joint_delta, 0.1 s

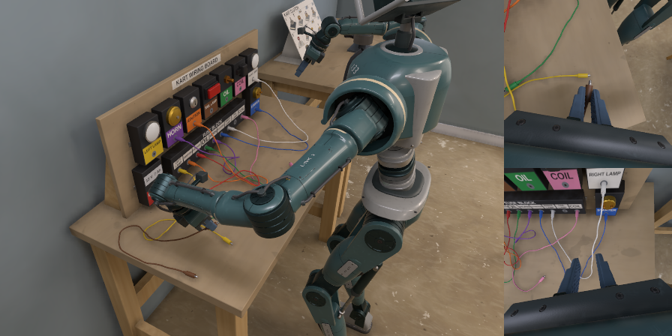R joints 103 88 -102 122 80 -62 21, 441 -362 280, 49 13 -86, 26 -96 1, 28. L joints 41 71 -56 83 107 -87 -112, 374 395 120, -24 -47 -85, -89 45 1, 12. Torso joints 458. Base. Camera -104 1018 882, 39 -71 -59, -88 -48 -1

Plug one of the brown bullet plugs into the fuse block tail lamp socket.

L452594524629567634694488 B500500500
